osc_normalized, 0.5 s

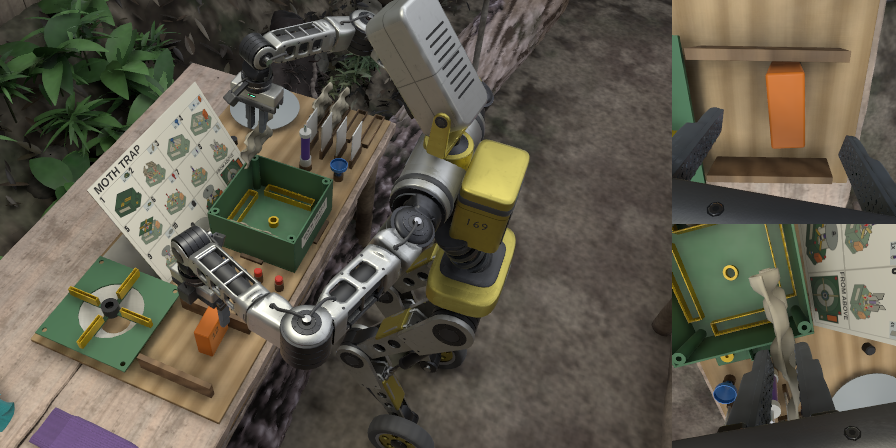R 493 -1 279, 7 0 -100, 100 0 7, 19. L 398 421 145, 1 0 -100, -98 20 -1, 96. Base. Camera -113 1003 1289, 24 -60 -76, -92 -40 3

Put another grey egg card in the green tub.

[0.098, 0.363, -0.591, -0.001, -0.026, -0.003, 0.74, 0.000, 0.000, 0.000, 0.000, 0.000, 0.000, -0.74, 0.000, 0.000, 0.000]
